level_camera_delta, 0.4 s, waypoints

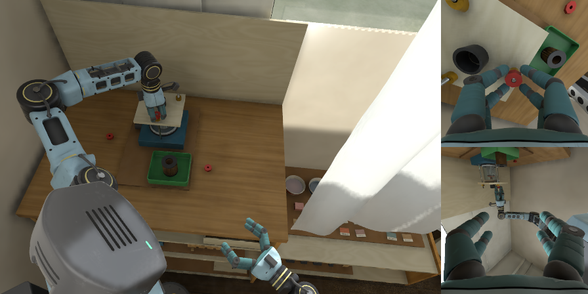R 93 832 274, -71 0 70, -70 0 -71, 80, tips 19 -48 131, 19 48 131, -19 48 131, -19 -48 131. L -184 851 716, 0 100 0, 38 0 -93, 16, tips 19 16 131, 19 -16 131, -19 -16 131, -19 16 131. Base. Camera 1052, 4 82 57, 100 -5 0

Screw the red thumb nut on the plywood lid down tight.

R500500500t500500500i500500500m500500500r500499500 L500500500500536500491t500491500i500501500m500508500r500494500 B500500500
